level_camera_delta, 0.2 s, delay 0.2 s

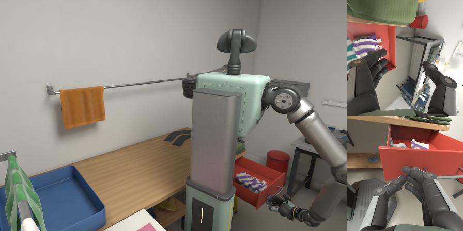R 567 852 1018, -47 29 83, 82 -19 53, 0, tips 0 -6 145, 23 3 146, 0 9 148, -23 4 146. L 481 550 1324, 53 71 46, 54 -70 47, 79, tips 0 49 145, 23 -48 147, 0 -48 147, -23 -48 147. Base. Camera 1550, 0 30 95, 100 -1 0

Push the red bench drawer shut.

R496502504500500500500t500502499i500500500m500496499r500500500 L500500500500500500501t500500500i500500500m500500500r500500500
